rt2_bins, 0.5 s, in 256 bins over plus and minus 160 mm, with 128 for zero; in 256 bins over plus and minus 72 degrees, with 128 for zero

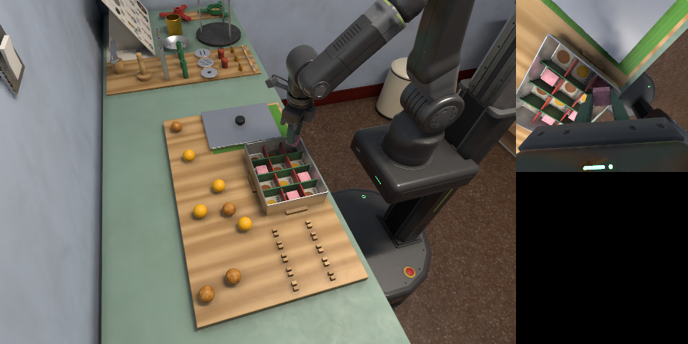R 410 -79 101, 0 0 -100, -71 -70 0, 32. Base. Camera 721 536 749, -21 -61 -77, -96 28 3

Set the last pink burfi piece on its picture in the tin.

0 128 128 100 128 128 127 184 128 128 128
